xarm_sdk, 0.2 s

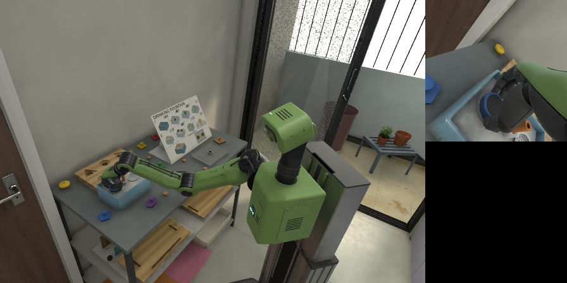R 619 -446 935, -10 -17 -98, 84 -55 1, 43, tips 16 19 124, 24 77 125, 6 77 125, -10 43 55. Base. Camera 468 543 1791, -25 -81 -53, -96 26 7
arm.set_servo_cartesian([619.5, -445.8, 935.4, 179.4, 11.1, 56.7])
arm.set_gripper_position(379)
arm.move_thumb(16.3, 19.3, 124.3)
arm.move_index(23.5, 77.0, 125.3)
arm.move_middle(6.0, 77.3, 124.9)
arm.move_ring(-9.9, 43.2, 55.3)
base.move(0.0, 0.0, 0.0)

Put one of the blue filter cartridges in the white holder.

arm.set_servo_cartesian([619.5, -446.0, 933.2, 179.4, 11.1, 56.7])
arm.set_gripper_position(249)
arm.move_thumb(16.8, 30.8, 122.8)
arm.move_index(23.0, 71.5, 124.8)
arm.move_middle(6.0, 71.8, 123.9)
